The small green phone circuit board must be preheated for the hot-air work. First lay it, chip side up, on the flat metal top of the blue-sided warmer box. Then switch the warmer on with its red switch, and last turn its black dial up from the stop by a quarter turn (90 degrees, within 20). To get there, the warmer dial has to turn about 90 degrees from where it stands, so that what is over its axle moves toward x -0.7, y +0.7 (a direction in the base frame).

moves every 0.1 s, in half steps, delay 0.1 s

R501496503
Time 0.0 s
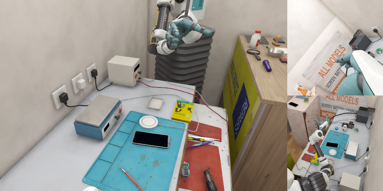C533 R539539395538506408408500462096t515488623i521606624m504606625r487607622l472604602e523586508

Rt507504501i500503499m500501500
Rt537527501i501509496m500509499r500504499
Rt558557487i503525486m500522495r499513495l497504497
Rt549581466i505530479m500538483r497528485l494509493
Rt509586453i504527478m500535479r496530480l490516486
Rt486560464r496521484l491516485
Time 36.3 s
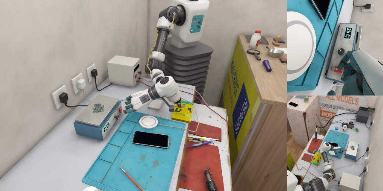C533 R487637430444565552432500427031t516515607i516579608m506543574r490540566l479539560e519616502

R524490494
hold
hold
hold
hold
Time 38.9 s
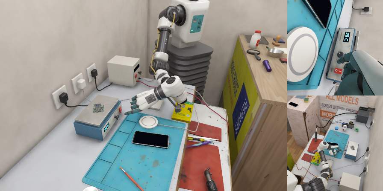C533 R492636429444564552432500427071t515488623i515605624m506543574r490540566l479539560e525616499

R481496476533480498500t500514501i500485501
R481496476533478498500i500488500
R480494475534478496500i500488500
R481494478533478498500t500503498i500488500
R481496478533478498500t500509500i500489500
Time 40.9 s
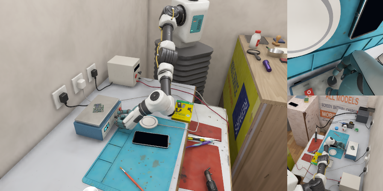C533 R473638413418523553473565429017t515524624i515569625m506543574r490540566l478539560e533590478

hold
R502494507t500505500i500495500
R501494509
Rt500505500i500495500
R502494507497500501500t500505500i500495500
Rt500499500i500495500
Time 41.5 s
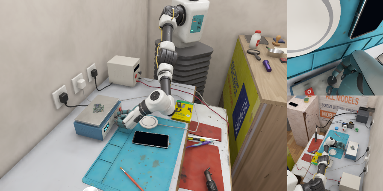C533 R473638413418523553473565429011t515528624i515565625m506543574r490540566l478539560e532592479

Rt500503499i500497499
Rt501511497i501490497m500500498r500500498l501500498
R500494506497500501500t502519494i503484494m500500497r500500497
R500492506484502502500t502520493i503481493m500500497l501500497
R502492507471504504500t502520494i503481493m500500497r500500497
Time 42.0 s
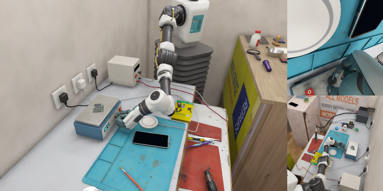C533 R473638413418524553472564428007t515530624i516562625m506543572r490540564l479539558e531595481

R502492507464504505500m500500497r500500497l500500498
R502492505462504505500m500500497r500500497l500500498
R502492505461504506500m500500497r500500497l500500498
R502492505459502506500
R502494505459502506500t502516495i503483494m500500497r500501497l500501498
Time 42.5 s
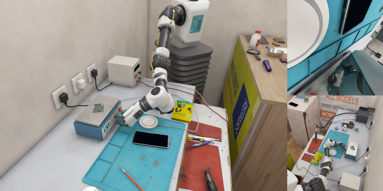C533 R473638413419536546467538414007t515531624i515562625m506544568r490540560l479540554e523607491

R502494505460502504500t501509498i502489497m500500497l500501498
R502494505462502505500i502490497m500500497l500501498
R502494507462500505500t501510497i502489496m500501498r500501499l500501498
R502494507462500505500m500501498
R502494507462500505500m500501499r500501499l500501499
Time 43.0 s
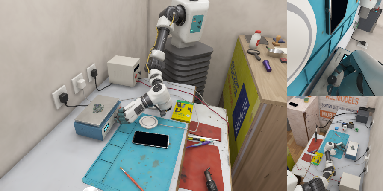C533 R473638414418546534466507406008t515531624i516563625m506544564r490541557l478541551e517614500

R502494505460500504500i501488497r499501499
R502494505462500505500t501507498i501491498
R502494505475500503500t500502499i500497499r500500501
R501496503489500502500t500499500i500501500r501499501
Rt500497500i500503500
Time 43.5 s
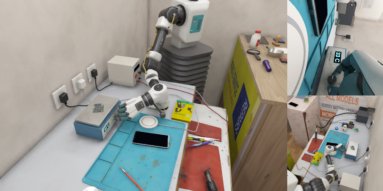C533 R473638414417551520466481408009t515530624i515564625m506545563r490542557l478542551e513617506

R501496503502500501500t500495500i500505500
R502496501515500499500
R500496500529500496500m500499503r500500502l500499501
R501496498538500495500m500499507r499500504l501497503
R501498498538500495500t500499501i500501500m500498507r499499503l501498506
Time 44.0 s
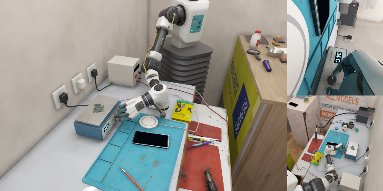C533 R473638414417550524466488407017t514525624i515569625m506545563r491541557l478542551e514616504

R503498499538500495500m500500506r500499506
R502498501538500495500m500500505l500500503
R502498501538498495500t501500500m500500502r500500504l500500502
R500498500538498495500m500500502l500500502
R500498500538498495500
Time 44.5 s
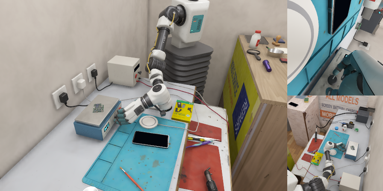C533 R473638414418541541466523409017t515524625i515570625m507543573r490540565l479539558e521610494

R500496500538498495500r500500501l500500501
R502498501538496495500
R502498501536496495500
R502498501536496495500l501500501
R502496501534496494500
